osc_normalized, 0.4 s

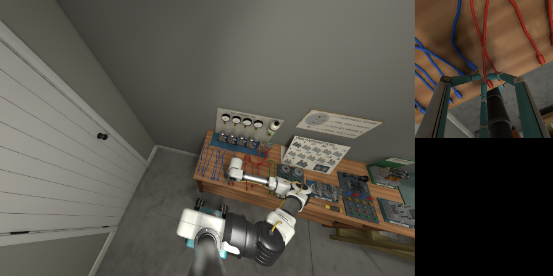R 356 -91 26, -11 0 -99, -85 -52 9, 16, tips 0 -15 200, 13 7 199, -13 7 199. Base. Camera 40 9 1184, 49 13 -86, 25 -97 0

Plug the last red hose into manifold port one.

[-0.002, 0.001, -0.041, 0.000, 0.000, 0.000, 0.93, 0.000, 0.037, 0.000, -0.027, -0.013, -0.001, 0.027, -0.013, -0.001, 0.000, 0.000, 0.000]
